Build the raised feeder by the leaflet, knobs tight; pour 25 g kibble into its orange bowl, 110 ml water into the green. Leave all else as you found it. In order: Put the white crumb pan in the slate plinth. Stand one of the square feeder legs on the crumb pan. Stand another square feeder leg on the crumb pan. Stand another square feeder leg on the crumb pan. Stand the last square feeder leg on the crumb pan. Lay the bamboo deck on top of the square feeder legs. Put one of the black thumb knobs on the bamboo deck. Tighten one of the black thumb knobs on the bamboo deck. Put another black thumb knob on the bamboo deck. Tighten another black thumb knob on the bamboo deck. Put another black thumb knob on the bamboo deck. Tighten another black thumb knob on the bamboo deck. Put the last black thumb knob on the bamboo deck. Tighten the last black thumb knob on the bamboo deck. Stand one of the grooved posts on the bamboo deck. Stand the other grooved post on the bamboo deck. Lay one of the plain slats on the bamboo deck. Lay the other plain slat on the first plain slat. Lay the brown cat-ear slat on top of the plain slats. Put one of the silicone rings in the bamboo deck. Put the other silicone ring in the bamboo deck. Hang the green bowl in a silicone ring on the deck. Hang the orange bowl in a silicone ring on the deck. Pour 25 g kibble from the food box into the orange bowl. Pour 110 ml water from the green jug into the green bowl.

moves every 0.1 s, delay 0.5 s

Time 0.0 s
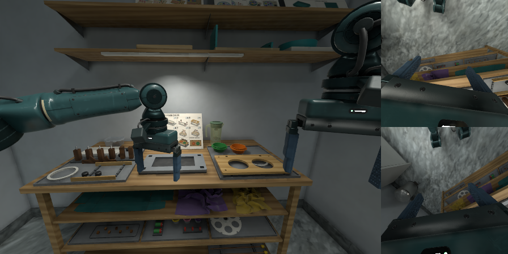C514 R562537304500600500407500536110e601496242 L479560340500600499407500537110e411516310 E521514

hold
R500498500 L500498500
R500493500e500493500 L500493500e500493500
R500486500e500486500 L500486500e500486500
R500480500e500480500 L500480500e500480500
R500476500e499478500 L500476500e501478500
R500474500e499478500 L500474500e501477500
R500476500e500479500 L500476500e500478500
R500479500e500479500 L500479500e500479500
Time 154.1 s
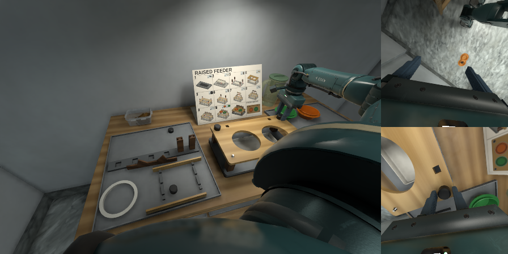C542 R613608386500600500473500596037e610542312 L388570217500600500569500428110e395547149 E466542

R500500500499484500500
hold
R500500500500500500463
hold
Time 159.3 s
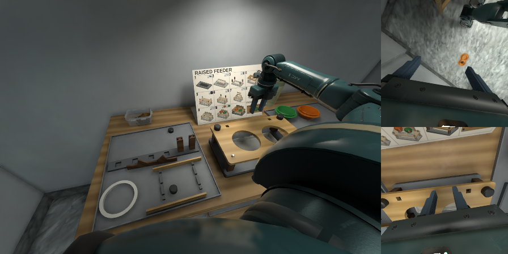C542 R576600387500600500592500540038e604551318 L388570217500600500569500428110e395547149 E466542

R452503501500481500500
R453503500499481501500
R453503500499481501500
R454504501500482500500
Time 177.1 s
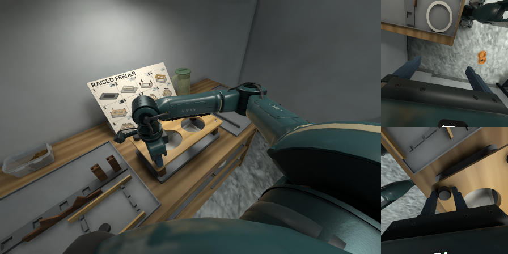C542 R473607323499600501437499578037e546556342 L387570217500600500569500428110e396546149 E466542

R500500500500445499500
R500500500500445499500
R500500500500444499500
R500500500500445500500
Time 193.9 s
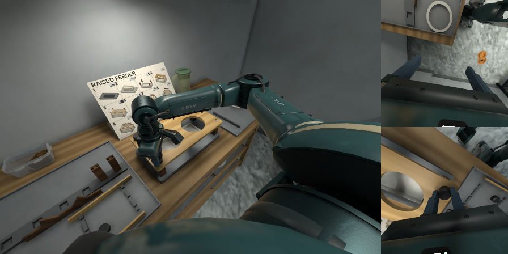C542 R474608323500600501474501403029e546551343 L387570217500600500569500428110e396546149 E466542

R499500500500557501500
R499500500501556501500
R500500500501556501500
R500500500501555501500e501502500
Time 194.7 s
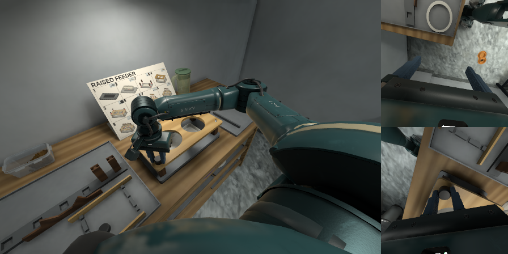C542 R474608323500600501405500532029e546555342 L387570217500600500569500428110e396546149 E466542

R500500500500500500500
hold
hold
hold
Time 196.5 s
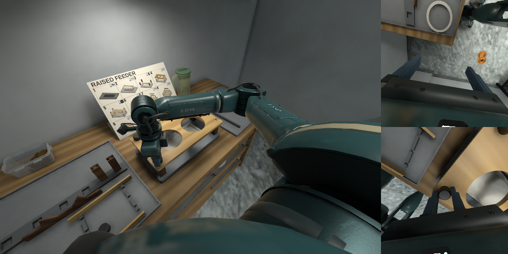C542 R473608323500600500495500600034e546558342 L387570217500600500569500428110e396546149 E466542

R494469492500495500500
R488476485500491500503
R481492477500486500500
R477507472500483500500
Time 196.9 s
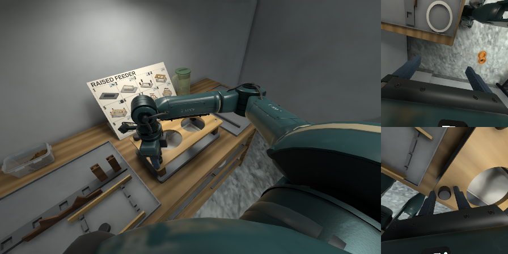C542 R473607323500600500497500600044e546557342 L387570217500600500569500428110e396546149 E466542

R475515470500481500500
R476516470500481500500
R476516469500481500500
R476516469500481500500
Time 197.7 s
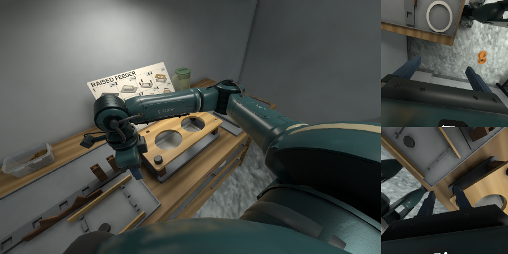C542 R460601306500600500461500592047e524556338 L387570217500600500569500428110e396546149 E466542

R476515470499481500500
R476515471500482500500
R480512475500485501500
R485509482500489501500
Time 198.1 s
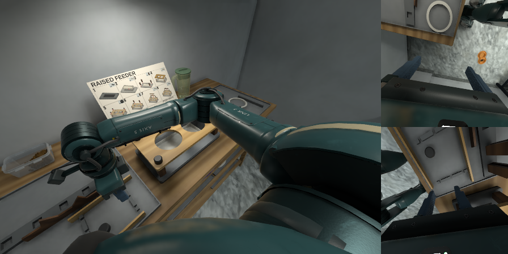C542 R449608292501600501436500577047e510558332 L387570217500600500569500428110e396546149 E466542

R493505491500494500500
hold
hold
hold
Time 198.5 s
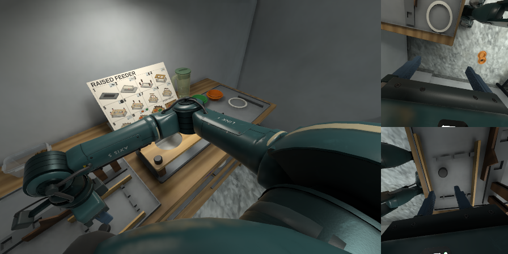C542 R439614280501600500418500557047e498561323 L387570217500600500569500428110e396546149 E466542

hold
R500511501500501501500
R500523502
R501529502
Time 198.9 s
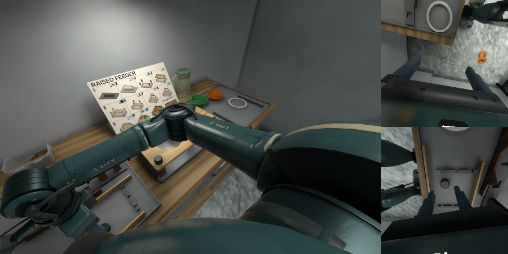C542 R436616276501600500414500551047e496561321 L387570217500600500569500428110e395546149 E466542

R501528502
R501524501
R500520500
R500512500
R499504500
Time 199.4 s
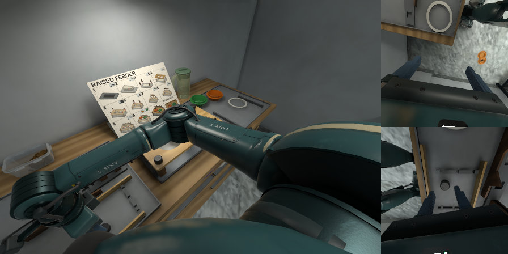C542 R436622277500600500414500552047e497565321 L387570217500600500569500428110e396546149 E466542

hold
R500500500500500500460
R501500500500500500460
R501500500500500500460
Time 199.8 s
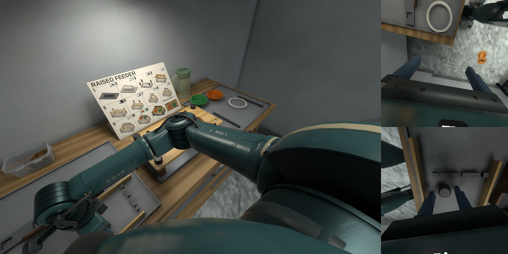C542 R436632277500600500414500552047e498568319 L387570217500600500569500428110e396546149 E466542

R500500500500500500466
hold
hold
hold
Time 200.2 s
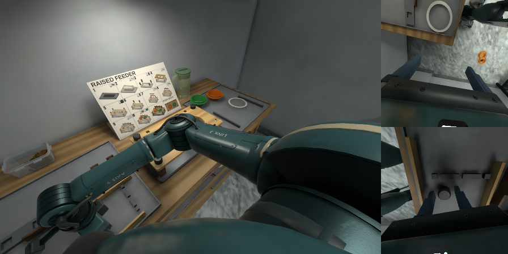C542 R436632277500600500414500552038e498568319 L387570217500600500569500428110e396546149 E466542

hold
R500484500
R500468500
R499455500
R501449501
R504446505
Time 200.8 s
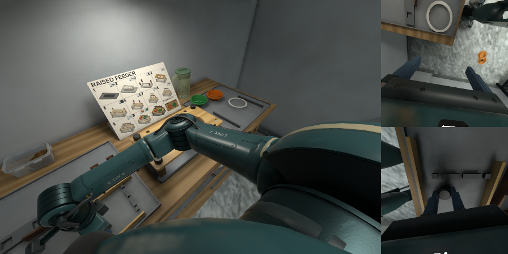C542 R436632277500600500414500552029e498568319 L387570217500600500569500428110e396546149 E466542

R509451511499498499500
R519463521499495500500
R528475532500494500500
R534488538500493499500
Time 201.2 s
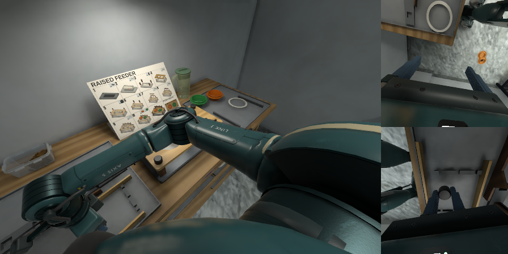C542 R436618277499600500414499552029e497560322 L387570217500600500569500428110e396546149 E466542

R536496540500492499500
R537500541500491499500
R537501541500491499500
R537501540500491499500
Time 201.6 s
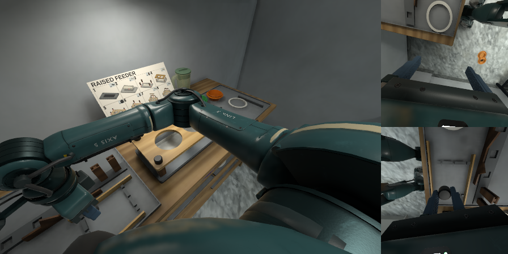C542 R442599284499600500412499547029e505551330 L387570217500600500569500428110e396546149 E466542

R537500540500491500500
R537500541500492500500
R536500541500492499500
R537500541500491499500
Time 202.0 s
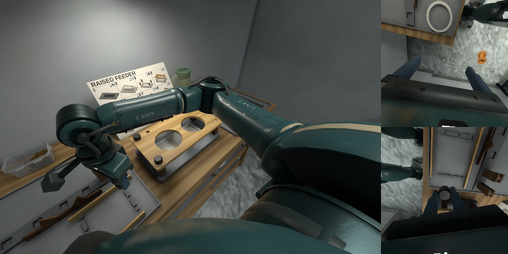C542 R457597301499600500407499536029e525551340 L387570217500600500569500428110e396546149 E466542

R537500541500491500500
R537500541500491500500
R537500541500492499500
R537500541500492499500
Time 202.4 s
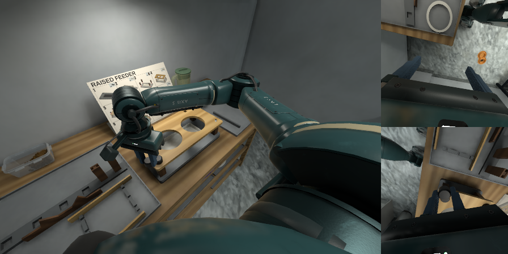C542 R473597318499600500403499524029e547550343 L387570217500600500569500428110e396546149 E466542

R536500541500491500500
R537500541500491500500
R537500541500491500500
R537500541501491500500
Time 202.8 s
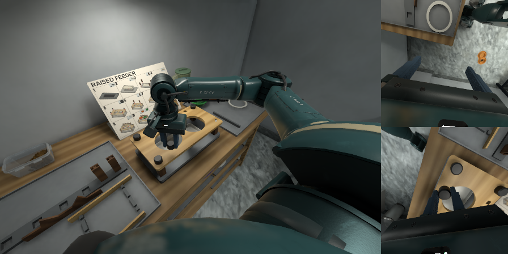C542 R489597336499600500401499511029e566549341 L387570217500600500569500428110e395546149 E466542

R537500541501491500500
R536500540501492499500
R536500541500492499500
R536500540500491500500
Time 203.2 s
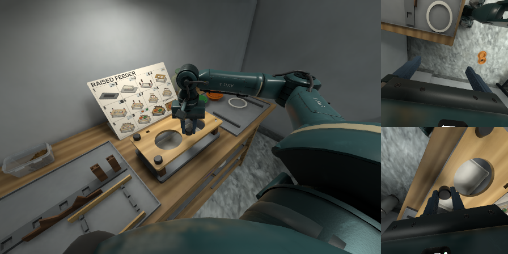C542 R505597353499600499400499499029e579548336 L387570217500600500569500428110e396546149 E466542

R533502537500492500500
R523510525501495500500
R510517512501497499500
R503513503
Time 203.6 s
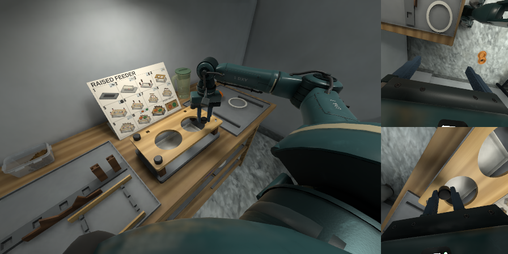C542 R520597371500600500401500486029e586547333 L387570217500600500569500428110e396546149 E466542

hold
hold
hold
hold
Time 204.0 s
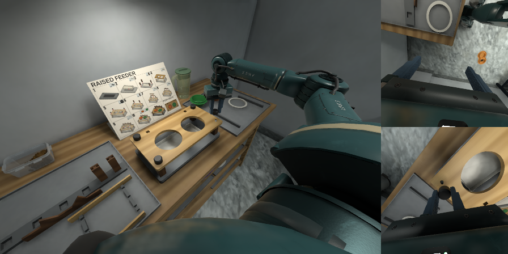C542 R532600384499600499403499477029e587548332 L387570217500600500569500428110e395546149 E466542

R500501498
R500502496
R500502495500500501500
R500502495
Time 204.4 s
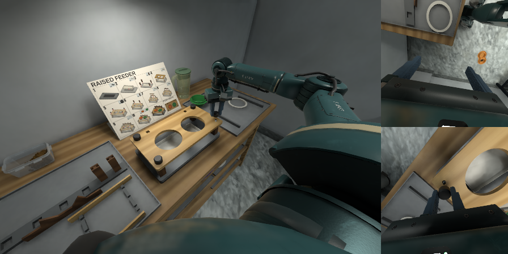C542 R533602384500600500403500476029e587548332 L387570217500600500569500428110e396546149 E466542

R500502496
R500502496
R500502495
R500503496
R500504497
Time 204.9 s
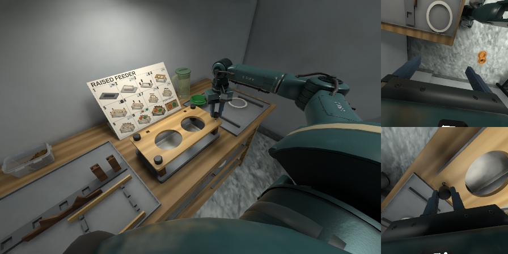C542 R533603383500600500403500476029e588548331 L387570217500600500569500428110e396546149 E466542

R500504499
R500505500
R500505500
R500505500501500500500
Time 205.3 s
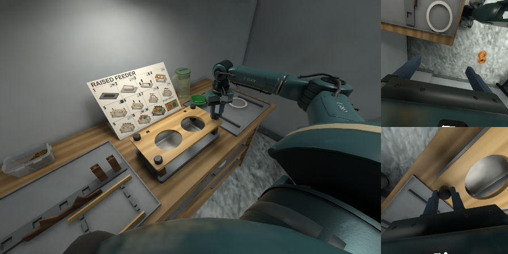C542 R533604381499600500403499476029e589548331 L387570217500600500569500428110e396546149 E466542

R500504500
R500500500500500500500
hold
hold
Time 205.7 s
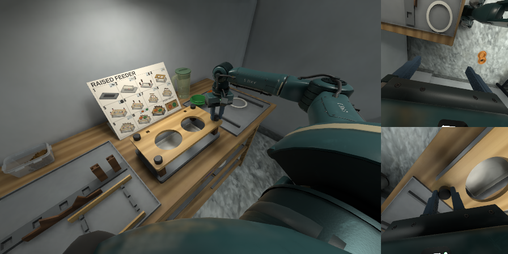C542 R533606380499600500403499476029e589549331 L387570217500600500569500428110e396546149 E466542

hold
hold
hold
R500500500500523500500
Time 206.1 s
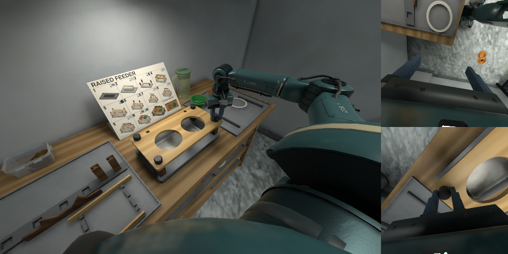C542 R533606380499600501403500476029e590549330 L387570217500600500569500428110e396546149 E466542

R500500500500546500500
R500500500500554500500
R500500500500556500500
R500500500500556500500
R500500500500556500500
R500500500500555500500
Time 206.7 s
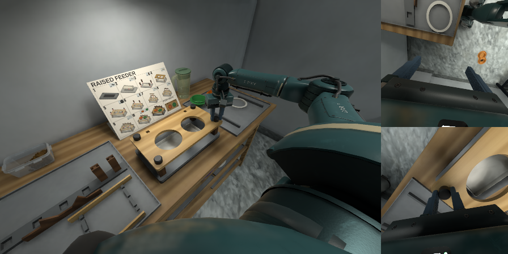C542 R533606380499600500400499498029e589549330 L387570217500600500569500428110e396546149 E466542

R500501500500556500500
R500501500500556500500e500499500
R500501500500556500500
R500501500500556500500
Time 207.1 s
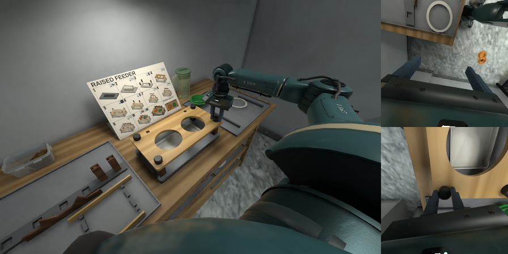C542 R533606380500600500430499572029e589550330 L387570217500600500569500428110e396546149 E466542

R500501500500555500500
R500501500500556500500
R500501500501556500500
R500501500501556500500e502498499
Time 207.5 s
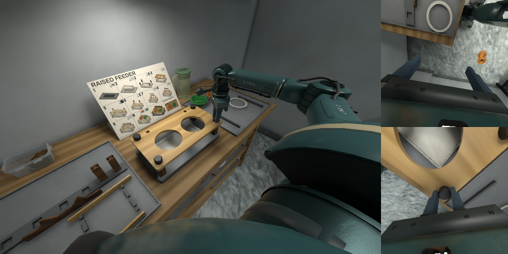C542 R533607381500600500505500600029e589550330 L387570217500600500569500428110e396546149 E466542

R500501500500556500500
R500501500500556500500
R500501500500556500500
R500501499500555500500
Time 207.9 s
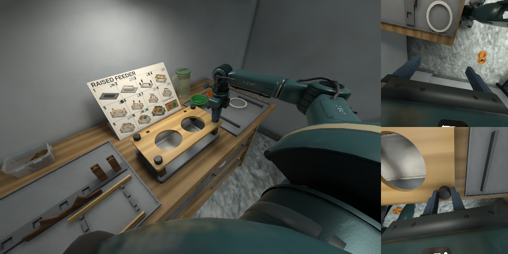C542 R533607381500600500577500564029e589551330 L387570217500600500569500428110e396546149 E466542

R499501500500556500500
R499502500500557500500
R499502500500556500500
R499502500500556500500e500499500
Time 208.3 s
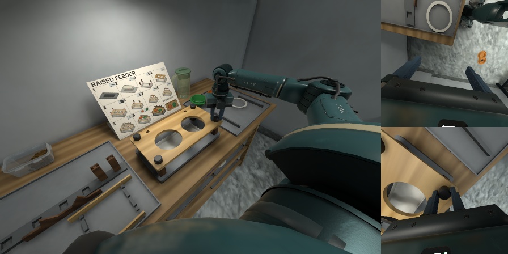C542 R533606381499600500599501487029e589550330 L387569217500600500569500428110e395546149 E466542

R499502500500556500500
R500502500500555500500
R500502500500552500500
R499502500500533500500
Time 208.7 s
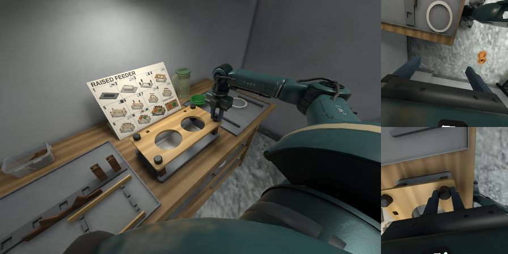C542 R533607381500600500558501419029e589551330 L387569217500600500569500428110e395546149 E466542

R499502500500512500500
hold
hold
R500500500
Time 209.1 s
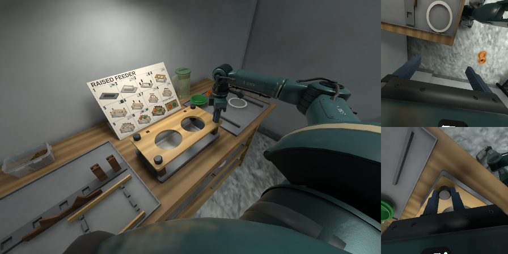C542 R533607381500600500481500402029e589551330 L387570217500600500569500428110e395546149 E466542

hold
hold
hold
R500500500500500500510
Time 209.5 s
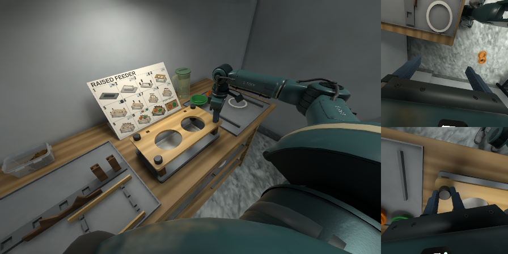C542 R533607380500600500462500408029e589551330 L387570217500600500569500428110e395546149 E466542

R500500500500500500508
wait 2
R500500500500499500500
R500501500500482500500
R500502500500460500500
R500501500500447500500
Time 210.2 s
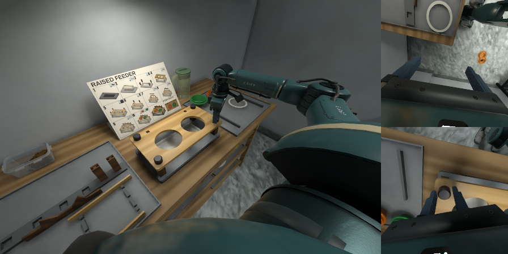C542 R533607380499600500462500408037e589551330 L387570217500600500569500428110e395546149 E466542

R499500500500445500500
R500500500500444500500
R500500500500444500500
R500500500500444500500
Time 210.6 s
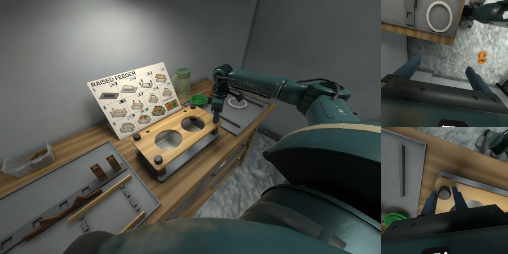C542 R533607380499600500489500401037e589551330 L387570217500600500569500428110e396546149 E466542

R500500500500445500500
R500500500500445500500
R500500500500444500500e501495500
R500500500500444500500
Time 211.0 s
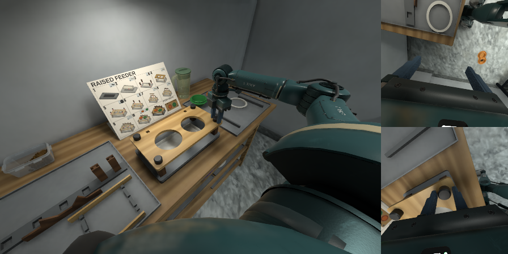C542 R533607380499600500565501424037e589551330 L387570217500600500569500428110e396546149 E466542

R500499501500444500500
R500500500500443500500
R500500500500443500500
R500500500500444500500
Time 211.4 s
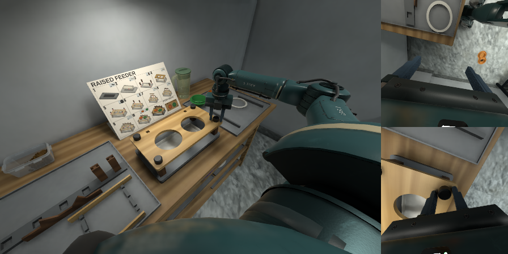C542 R533607380499600500600501495037e589551330 L387570217500600500569500428110e395546149 E466542

R500500500500445500500
R500500500500445500500
R500500500500444500500
R500500500500443500500
